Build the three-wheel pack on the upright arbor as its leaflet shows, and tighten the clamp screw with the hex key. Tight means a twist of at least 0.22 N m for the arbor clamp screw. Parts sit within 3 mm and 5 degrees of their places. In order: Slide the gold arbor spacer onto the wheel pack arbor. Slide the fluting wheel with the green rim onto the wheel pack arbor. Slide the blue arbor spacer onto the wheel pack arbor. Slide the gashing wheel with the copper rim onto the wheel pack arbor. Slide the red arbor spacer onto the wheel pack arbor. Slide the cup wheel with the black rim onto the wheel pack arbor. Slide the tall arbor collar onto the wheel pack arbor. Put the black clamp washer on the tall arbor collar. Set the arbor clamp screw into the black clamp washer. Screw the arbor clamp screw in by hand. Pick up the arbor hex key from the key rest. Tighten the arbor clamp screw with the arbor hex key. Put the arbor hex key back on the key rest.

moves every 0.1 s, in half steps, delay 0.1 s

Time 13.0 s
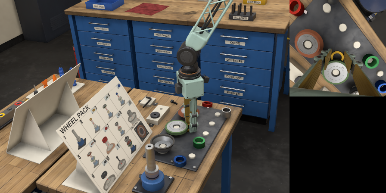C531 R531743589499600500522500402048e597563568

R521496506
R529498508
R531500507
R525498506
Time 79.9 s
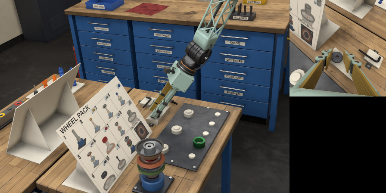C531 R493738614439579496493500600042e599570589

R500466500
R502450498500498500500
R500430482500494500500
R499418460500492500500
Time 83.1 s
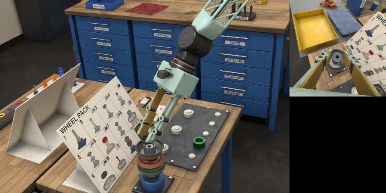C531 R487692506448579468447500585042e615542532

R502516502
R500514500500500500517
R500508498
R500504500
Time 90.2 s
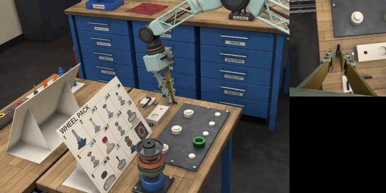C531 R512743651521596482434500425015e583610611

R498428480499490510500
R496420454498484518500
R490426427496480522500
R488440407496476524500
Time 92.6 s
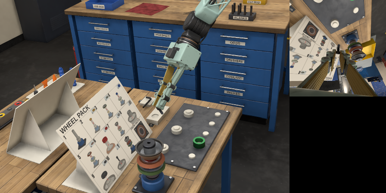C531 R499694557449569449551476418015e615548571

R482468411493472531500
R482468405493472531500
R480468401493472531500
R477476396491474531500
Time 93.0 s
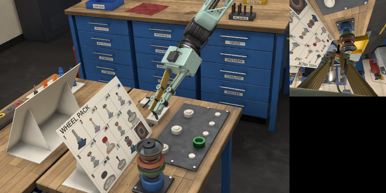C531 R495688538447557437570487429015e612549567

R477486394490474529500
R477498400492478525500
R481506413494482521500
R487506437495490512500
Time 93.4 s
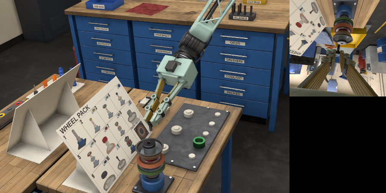C531 R491685517450546427582498443015e605553561

R491506461
R495502482
R498500494498500502500
hold
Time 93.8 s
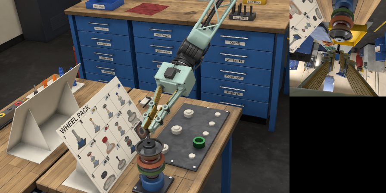C531 R489686509450543425583501445015e601556557

hold
R500508502
R500518502498500498500
R500522502
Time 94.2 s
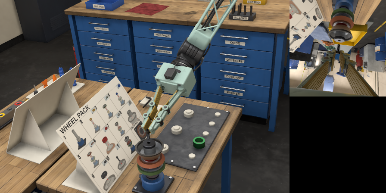C531 R490687510450542424583501445015e601556557

R500520500
R500516500
R500516500
R500516500
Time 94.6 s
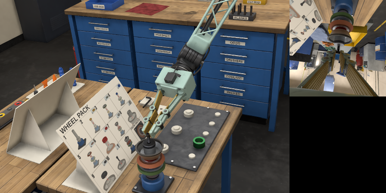C531 R489691510450542424583500445015e598559558

R500514500
R500514500
R500514500
R500514500
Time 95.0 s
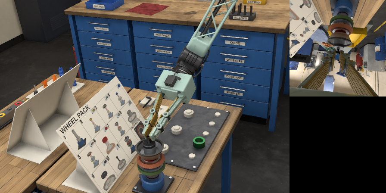C531 R490694510450542424583500445015e596561559

R500510500
R500506500
hold
hold
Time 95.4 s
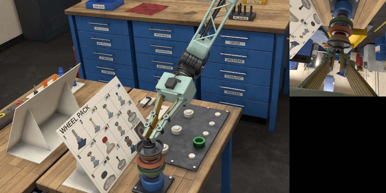C531 R490696510450541424583500445015e595562559

R500500500500498498514
R500500500500500500500
hold
hold
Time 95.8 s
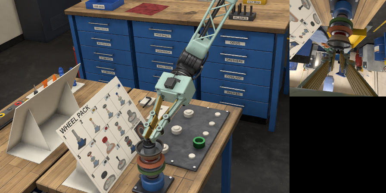C531 R490696510451542424584499446016e595563559

hold
hold
hold
R500498500506498498500
R500496500511498493500
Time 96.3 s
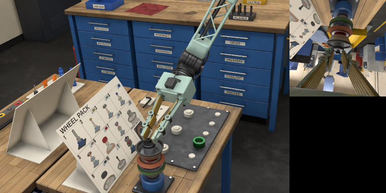C531 R490696510450542424584500445029e595562559

R500494498519496490500
R498492498527494486500
R498490498533494483500
R498490496535494483500
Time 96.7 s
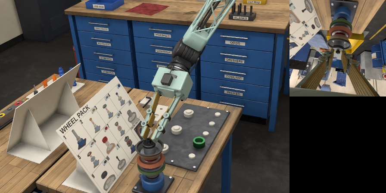C531 R489695509457556429586501449029e599558555

R498494496535494485500
R498496496537494483500
R498498494537494483500
R496498494537494483500
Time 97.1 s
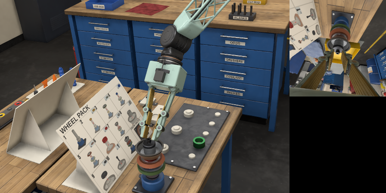C531 R489694509468575443588502453029e603552547

R496500494537494485500
R496500494537494485500
R497502492537494483500
R498504494537494483500
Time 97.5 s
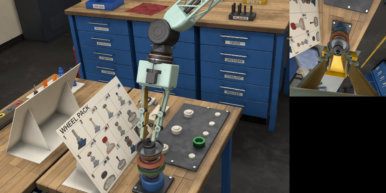C531 R488693508478588459591503458029e603551538

R497504492537494483500
R497502492537494483500
R497506492537494483500
R498508494535494485500
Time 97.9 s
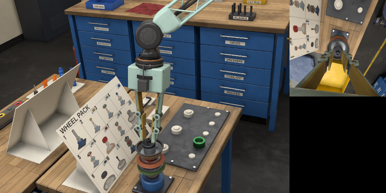C531 R487694507492598483593501463029e599555527

R499504494527496490500
R500504496519492492500
R500504498510464497500
R500502498504434498500
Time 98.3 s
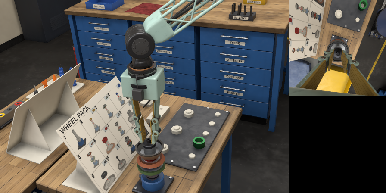C531 R487694506500600499595500469029e594560519

R502500500502418500500
R500502500500416500500
R502502500500418500500
R500500502500418500500
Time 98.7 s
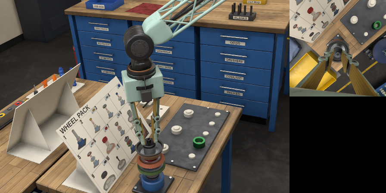C531 R487694506500600500598500519029e594561518

R500500500500416500500
R500500500500416500500
R500502500500416500500
R500500500500418500494
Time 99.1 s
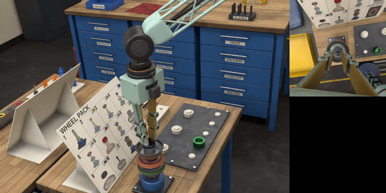C531 R487695506500600500564500577029e594561518

R500500500500418500500
R500500500500422500500
R500500500498450500500
hold
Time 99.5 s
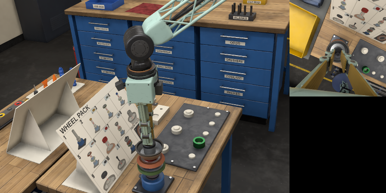C531 R487695506500600500518500598023e594561518

R500500500500498500500
hold
hold
hold
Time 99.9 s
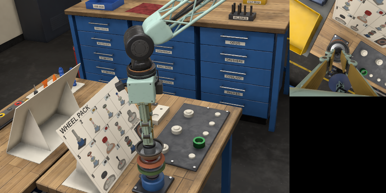C531 R487695506500600500509500600023e594561518

R500500500500502500484
hold
R500500500500500500500
hold
R500500500
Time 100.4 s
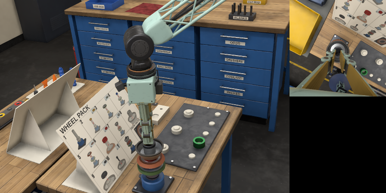C531 R487695506500600500510500599016e594561518

hold
R500500500500506500500
R500500500500534500500
R500500500500566500500
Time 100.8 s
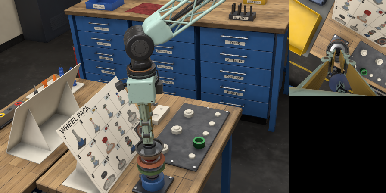C531 R487695506500600500511500599015e594561518

R500500500500582500500
R500500500500584500500
R500500500500584500500
R500500500500586500500
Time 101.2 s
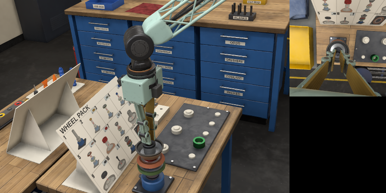C531 R487695506500600500560500580015e594561518

R500500500500586500500
R500500500500584500500
R500500500500584500500
R500500500500586500500
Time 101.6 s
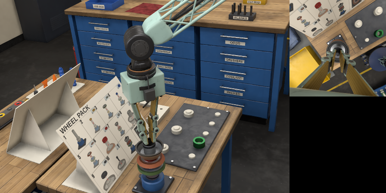C531 R487695506500600500595500530015e594561518

R500500500500586500500
R500500500500586500500
R500500500500584500500
R500500500500584500500
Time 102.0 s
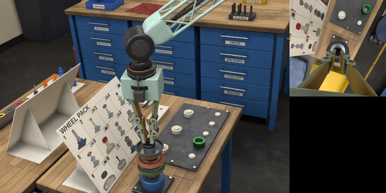C531 R487695506500600500595500469015e594561518

R500500500500584500500
R500500500500586500500
R500500500500586500500
R500500500500584500500
